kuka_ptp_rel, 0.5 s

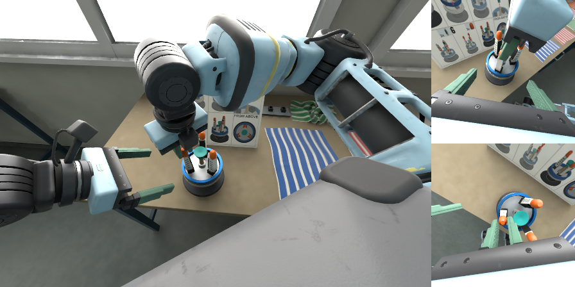R joints 127 24 -84 117 91 -95 77, 429 -53 988, 17 1 -98, 26 -97 3, 20. L joints 125 49 -96 135 78 -35 17, 402 23 989, 20 -76 -62, -97 -25 -1, 108. Torso joints 383. Base. Head -25 50. Camera 193 -32 1281, 58 -27 -77, -42 -91 0

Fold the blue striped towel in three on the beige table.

R: PTP_REL {A1 0.60, A2 0.00, A3 0.68, A4 -0.02, A5 0.91, A6 -0.59, A7 0.05}
R: GRIP(37.8)
